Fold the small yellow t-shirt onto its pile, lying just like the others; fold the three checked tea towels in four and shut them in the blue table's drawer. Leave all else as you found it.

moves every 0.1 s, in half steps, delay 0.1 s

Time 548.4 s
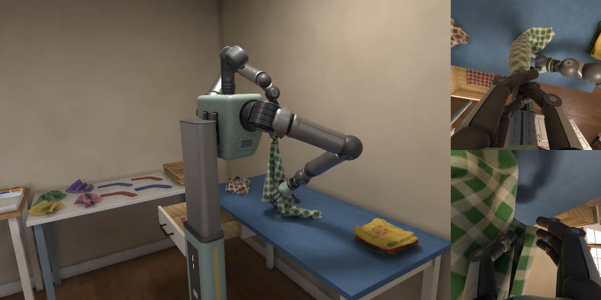C512 R562650632449564557438518424036t500473645i523527647m500526647r477526647e617562528 L565568639509599505560499420000t500495642i523511641m500484651r477511641e512468688

R526486442498510501500 L511470505502486492500
R525486444495520505500r500503500 L517462508503480488500
R523486446494524507500 L526452510504476484500
R523486448493524504500m500501500e486478435 L535442510502476482500
R520484449493524504500e485476441 L540434512504478484500
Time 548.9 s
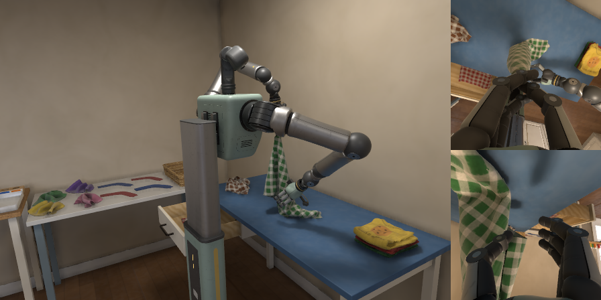C512 R570647616455565562427513433044t500468645i523530647m500530647r477530647e614557508 L572557641517598509572494431000t500496642i523511641m500484651r477511641e507464686

R519484453495526505500 L546432513504478484500
R519486455494526507500 L548430513504476484500
R518486459494526507500 L546432513502476484500e495480468
R517486463495528505500 L544436514502476484500e495482470
R516488467497528503500 L541442516499478485500e502486476
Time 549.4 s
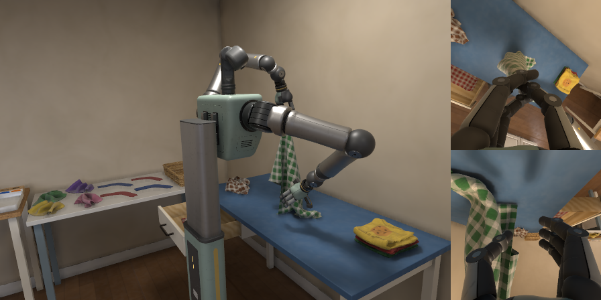C512 R576643604467566567412505452045t500468645i523530647m500530647r477530647e607552492 L585539645528595516584484448000t500494642i523511641m500486651r477511641e505459678

R515488471500530502500 L541444518497478487500t500486490e505490479
R517488473500530502500 L541444518497478487500
R518490475500532502500 L541446518497478487500
R520488478500532502500 L541444516494478488500t500511504i500485506m500510496r500485506
R519490482500532502500 L543446516494478488500
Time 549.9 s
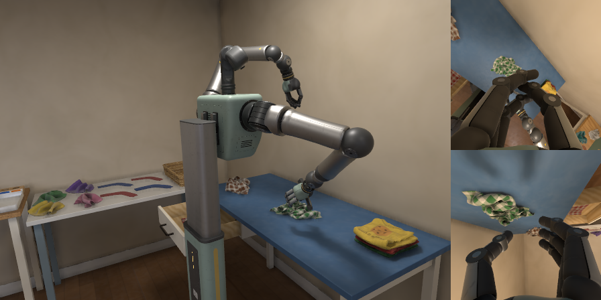C512 R582641597486567573402502479045t500468645i523530647m500530647r477530647e600549481 L597524649535591520590473467000t500495642i523511641m500486651r477511641e507456672

R520490484500530502500 L543448518497478487500t500510503
R515490487500528502500 L537454517496480489500t500489493i500504497m500518491r500504497
R512492493500524500500 L532458514496482489500t500503500i500498500m500507497r500498501
R507494496500518500500 L522470511498486491500t500503500m500505498e510496476
R504496499500512500500 L510482509499492496500t500505501e503494478
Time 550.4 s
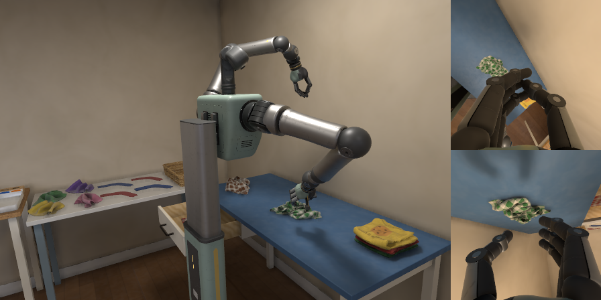C512 R587638593504567575400500504045t500468645i523530647m500530647r477530647e596548477 L609512653540589523592463485000t500503644i523500645m500490649r477500645e511455665

L503490505t500502500i500498501e501496486
Lr500499500
Lt500499499m500505497
Li500501500r500500499
R498498500 Lt500498500r500501500
Lt500498500m500505498r500501500
